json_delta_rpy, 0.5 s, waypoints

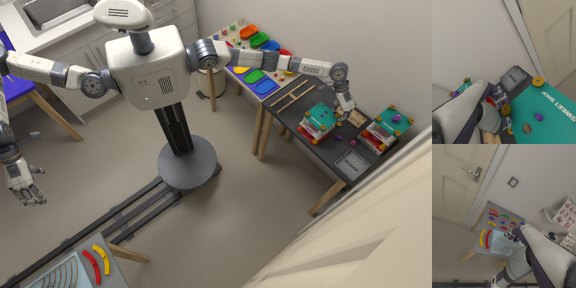R 391 -487 405, 0 0 -100, 100 0 0, 96, tips 15 -12 123, 21 106 124, 4 106 125, -13 107 122, -28 104 102. L 356 784 164, 0 0 -100, -98 -21 0, 24, tips 14 -27 125, 24 -67 125, 7 -65 125, -9 -41 57, -22 -42 52. Base. Camera 891 60 1276, -46 9 -88, 30 95 -6

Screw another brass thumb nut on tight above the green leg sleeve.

{"right": {"position": {"x": -0.2, "y": -0.2, "z": 0.0}}, "left": {"position": {"x": -1.3, "y": -0.9, "z": -0.5}, "rotation": {"roll": 0.0, "pitch": 0.1, "yaw": 52.5}, "grip": 0.34, "thumb": {"thumb_x": 0.0, "thumb_y": 4.0, "thumb_z": 0.0}, "index": {"index_x": -0.9, "index_y": -3.4, "index_z": 0.0}, "middle": {"middle_x": 0.0, "middle_y": -6.0, "middle_z": 0.0}, "ring": {"ring_x": -0.7, "ring_y": 0.3, "ring_z": 7.4}, "little": {"little_x": 1.6, "little_y": 4.0, "little_z": 5.6}}}
